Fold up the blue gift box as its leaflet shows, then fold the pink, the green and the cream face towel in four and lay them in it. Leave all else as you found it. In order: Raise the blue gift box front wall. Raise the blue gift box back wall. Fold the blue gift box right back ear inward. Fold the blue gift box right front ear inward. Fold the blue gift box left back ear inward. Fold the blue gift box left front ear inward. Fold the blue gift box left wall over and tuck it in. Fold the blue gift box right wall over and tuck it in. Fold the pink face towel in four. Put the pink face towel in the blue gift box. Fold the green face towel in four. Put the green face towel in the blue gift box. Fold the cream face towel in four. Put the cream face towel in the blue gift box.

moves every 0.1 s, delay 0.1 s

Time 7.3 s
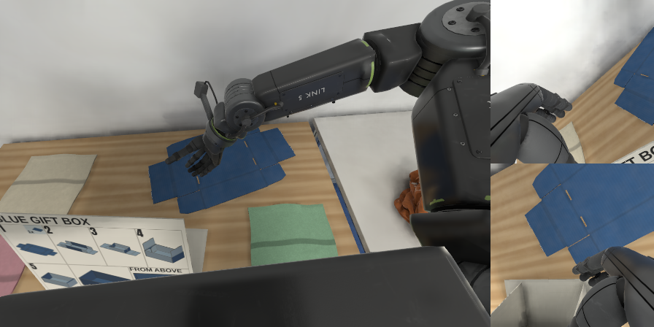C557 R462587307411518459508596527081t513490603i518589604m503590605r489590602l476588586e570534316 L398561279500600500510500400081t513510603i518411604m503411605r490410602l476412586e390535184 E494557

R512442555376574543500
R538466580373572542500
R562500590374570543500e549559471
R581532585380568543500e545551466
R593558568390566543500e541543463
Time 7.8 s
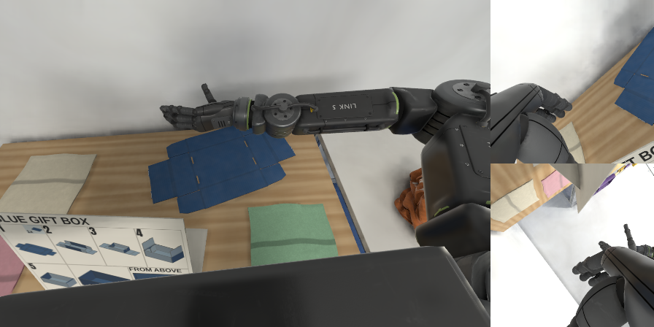C557 R473569337438499578422502438081t513490603i518589604m503590605r489590602l476588586e590557310 L398561279500600500510500400081t513510603i518411604m503411605r490410602l476412586e390536184 E494557

R597573545403565539500 L501500499
R593577522417562534500
R583572502431556527500
R569561490446548520500
R553547484460538513500
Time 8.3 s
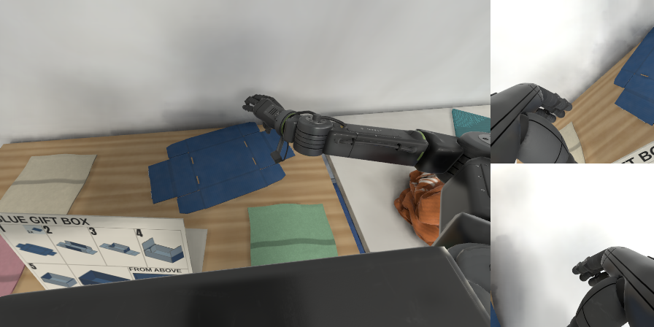C557 R512601351484584553438450561081t513490603i518589604m503590605r489590602l476588586e605571295 L398561279500600500510500400081t513510603i518411604m503411605r490410602l476412586e390535184 E494557

R536531486474526507500
R520516491486515503500
hold
hold
hold
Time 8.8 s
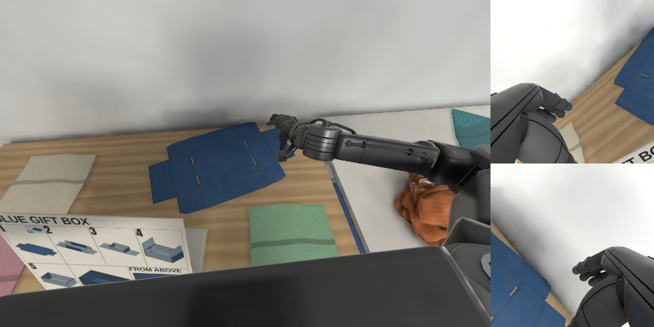C557 R524612347488595529465469588081t513490603i518589604m503590605r489590602l476588586e609573289 L398561279500600500510500400081t513510603i518411604m503411605r490410602l476412586e390535184 E494557

hold
hold
R501499498
hold
R501499498
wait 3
L501500502500500499500
L501503508501500497500e492504508
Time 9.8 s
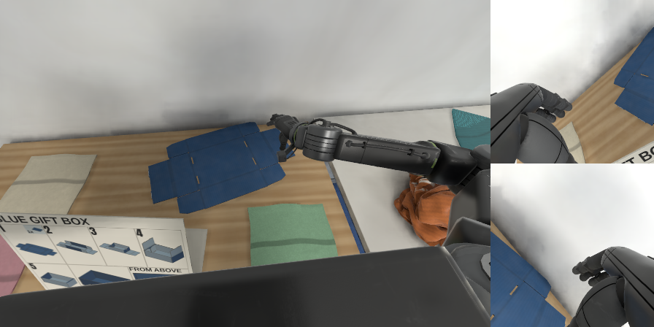C557 R524612346489595529465469588081t513490603i518589604m503590605r489590602l476588586e609573289 L398561279500600500510500400081t513510603i518411604m503411605r490410602l476412586e390535184 E494557

L502507517503500494500e486509516
L504511528504501491500e478516525
L508515539504501488500e472519536
L514519549504502486500e468524550
L522524558503502485500e467525560
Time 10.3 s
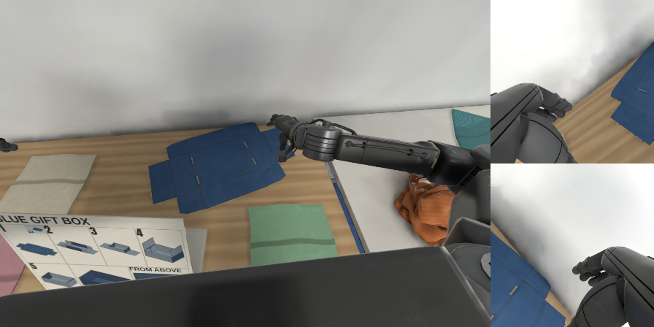C557 R524612347489595529465469588081t513490603i518589604m503590605r489590602l476588586e609573289 L400565290512599503509502400081t513510603i518411604m503410605r490410602l476412586e383540192 E494557

L532528564502503486500e470522572
L543530569500504487500e474517583
L553533570499506490500
L563535568498507494500
Re500500500 L570537562497507498500e503498598
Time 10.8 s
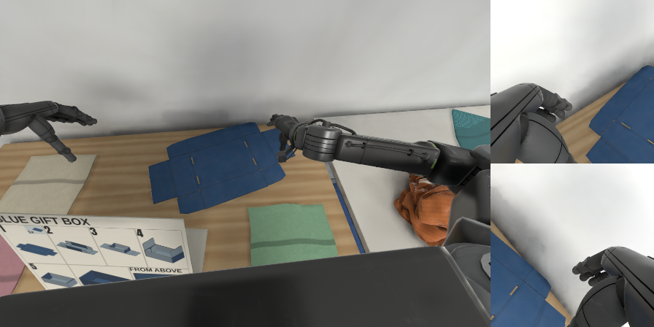C557 R524612346489595529465469588081t513490603i518589604m503590605r489590602l476588586e610573289 L416578318531595502503501400081t513510603i518411604m503410605r490410602l476412586e371548223 E494557

L574538555497507502500e514490597
L572537547499508506500e524479591
L567537539500508510500e532475584
L558534532502508513500e539472575
L549531526503508515500e542471565
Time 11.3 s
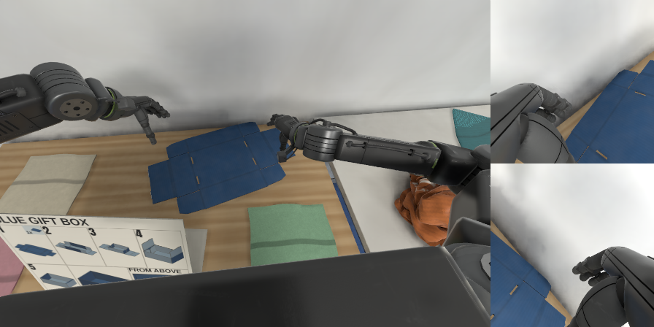C557 R524612346489595529465469589081t513490603i518589604m503590605r489590602l476588586e610573288 L446594340525596494491496400081t513510603i518411604m503410605r490410602l476412586e377544263 E494557

L538527521505507515500e542472553
L529523517505506514500e541474543
L520518514505505512500e536477532
L514512510504505510500e530482524
L508507506504503507500e521487515
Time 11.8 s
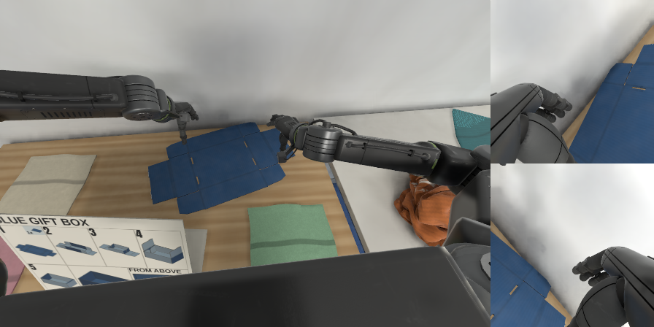C557 R524612346489595529465469589081t513490603i518589604m503590605r489590602l476588586e609573288 L459605348505600497482498402081t513510603i518411604m503410605r490410602l476412586e394533285 E494557

L504503503
hold
hold
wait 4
L499499498
hold
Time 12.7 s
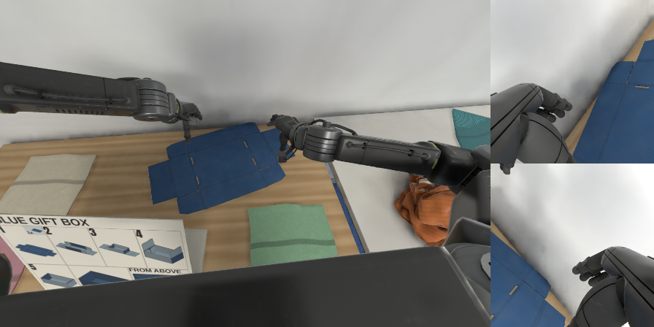C557 R524612346489595529465469588081t513490603i518589604m503590605r489590602l476588586e609573288 L460607350500600500480500402081t513510603i518411604m503410605r490410602l476412586e399529289 E494557

hold
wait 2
Ri499500500m500494500r500499500
Ri498500500m500472495r500483501l501493503
Ri496500500m501453477r501456489l503469505
Ri496500500m502456463r502447464l506449489
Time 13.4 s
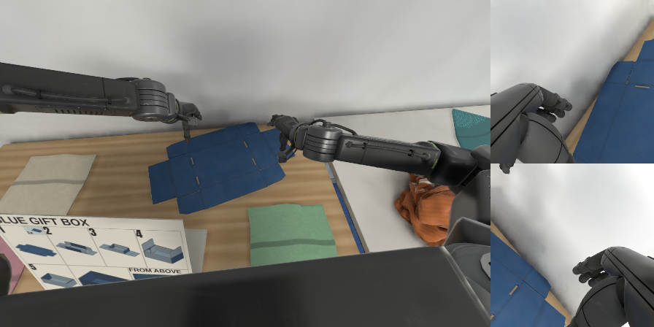C557 R524612346489595529465469588081t513490603i517589604m503581605r490586603l477587587e609573288 L460607350500600500480500402081t513510603i518411604m503410605r490410602l476412586e399529289 E494557

Rm502475466r502462455l505453465
Rr501487467l504476460
Rm500498493r501498487l501496475
Rm500499495l500501493
R499501498t500502501i500497501r500500497l500500497 L500501498t500498501i500502501m500503500r500503500l500502501
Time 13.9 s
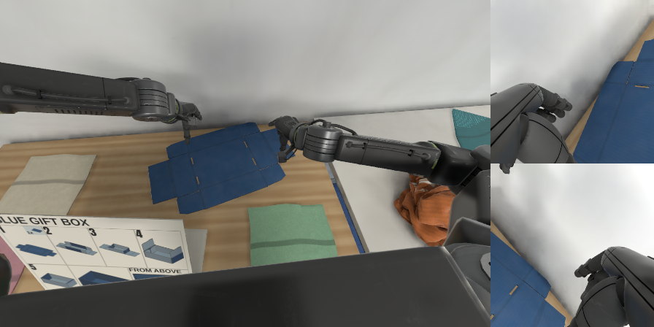C557 R524612346489595529465469588060t513489603i513588604m505537566r491534559l482532553e609573288 L460607350500600500480500402081t513510603i518411604m503410605r490410602l476412586e399529289 E494557

R496508494t500508501i500492499m500500498l500500498 L500510498t500492501i500508501m500508500r500509500l500506503e499511503
R492517489t500510498i500488494 L499520498t500489501i500512501m500512500r500512500l500508504e497521504
R488526484t500512494i500488489 L498532498t500488500i500512500m500512500r500512500e499529507
R485532480i500490488 L497539498500500500500t500488500i500511500m500512500r500512500l501506503e501531508
R483538477i500492492 L497545498t500488500i500511500m500512500r500512500l501509502
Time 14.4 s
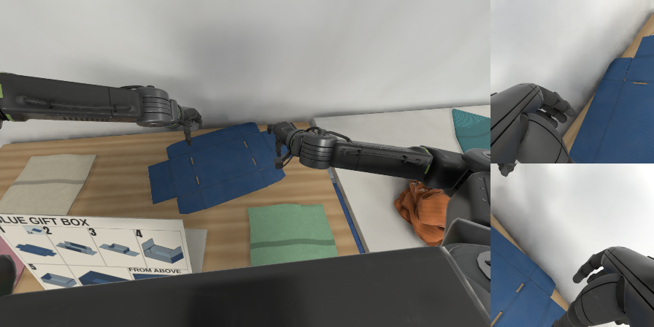C557 R522617343489595529465469588044t512499602i513574600m505536563r492534556l482533550e608576288 L460612350500600500480500402065t513500605i518423605m503422605r490422602l476419589e398535290 E494557

R482541475i500497496 L497548497t500486500i500512500m500512500r500512500l500513502
R481543474t499495491i500497499 L497550498t500498500i500501500m500502500r500505500l500509501
R480542474t499500488 L497551497t501487498i500505499m500502499r500504500l500507500
R481541475t500507491e482528496 L498549497t499500500i500503500m500502500r500502500l500501500e507533506
R482538477t500507499i501493498m500500499r500500499l500500499 L498546497t500497500i500505500m500505500r500504500l500504500
